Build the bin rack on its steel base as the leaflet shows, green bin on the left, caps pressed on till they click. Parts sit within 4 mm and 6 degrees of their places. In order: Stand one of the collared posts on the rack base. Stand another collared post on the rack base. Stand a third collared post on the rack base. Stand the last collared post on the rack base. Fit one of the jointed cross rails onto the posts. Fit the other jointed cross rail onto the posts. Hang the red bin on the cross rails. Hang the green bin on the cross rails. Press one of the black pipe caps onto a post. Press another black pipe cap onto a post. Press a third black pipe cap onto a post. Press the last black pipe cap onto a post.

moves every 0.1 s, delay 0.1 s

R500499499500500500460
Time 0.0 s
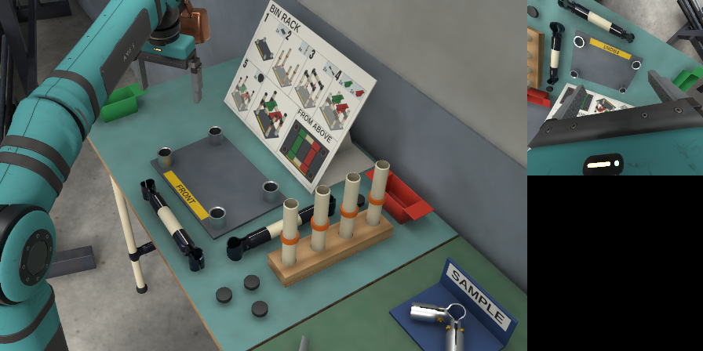C544 R455680500500600500407500536110

R504500495500500500460
R511501488500500500460
R521503478500500500476
R531505468
R538506461
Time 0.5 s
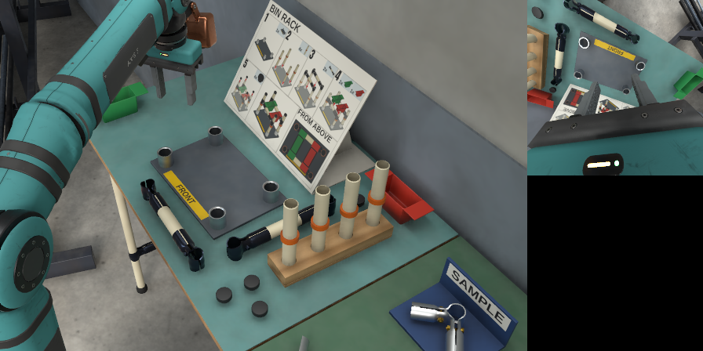C544 R461681494500600500407500536056

R542507457
R543507456
R544508456
R544508455
R544508455
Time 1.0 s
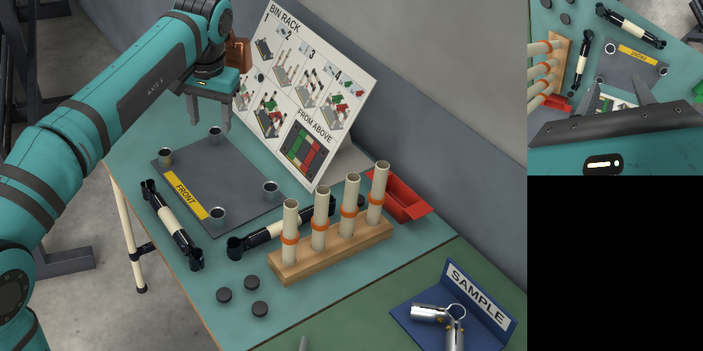C544 R480685476500600500407500536056

R544508455
R544508456
R544508456
R544507456
R542508457
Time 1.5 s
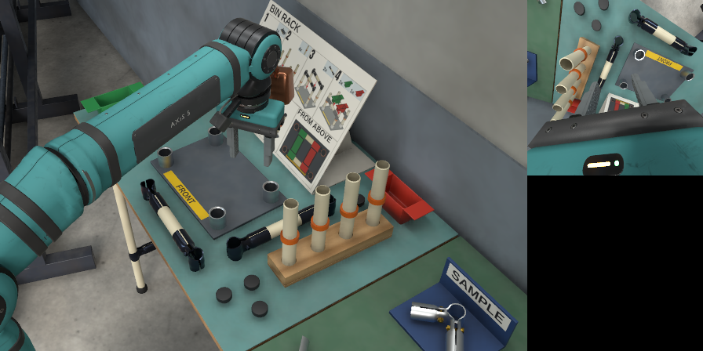C544 R499689456500600501407500536056

R538508460
R532509467
R524510475
R516511484
R508510491
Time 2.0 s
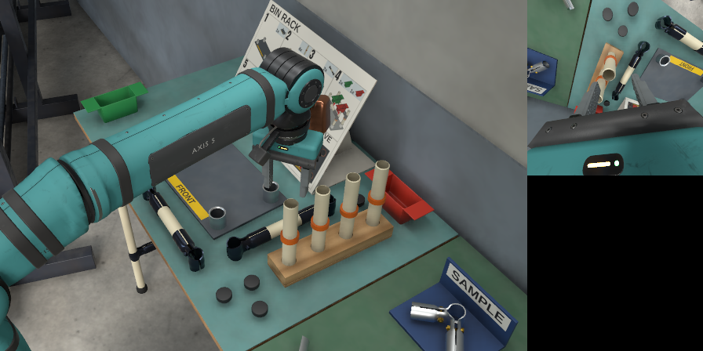C544 R513693443500600500407500536056

R503506496500500500500
R501503498
hold
hold
hold
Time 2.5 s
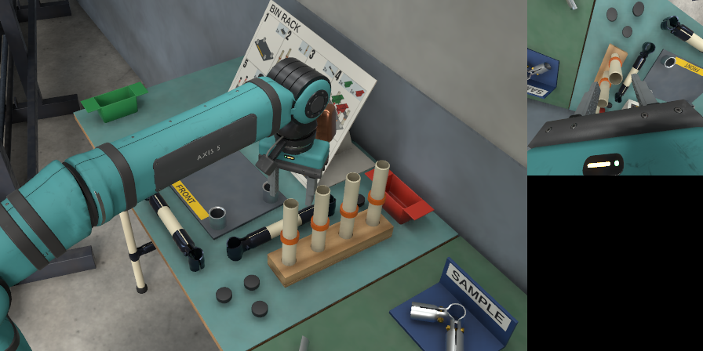C544 R514695442500600500407500536056

hold
hold
R498498499
hold
R498497499
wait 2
R499499499
hold
R499504499
